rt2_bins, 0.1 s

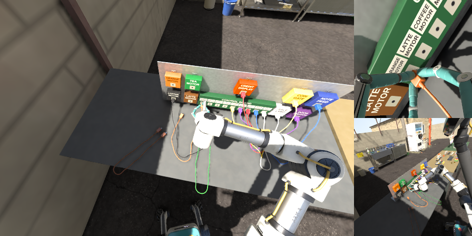R 814 -240 84, 81 -30 -50, -47 18 -87, 9, tips 0 -3 197, 12 8 199, -13 8 199. Base. Camera 424 -17 730, 45 -8 -89, -18 -98 0

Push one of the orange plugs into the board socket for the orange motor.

0 130 127 128 128 128 128 246 128 128 128 128 128 128 128 128 128 128 128 128
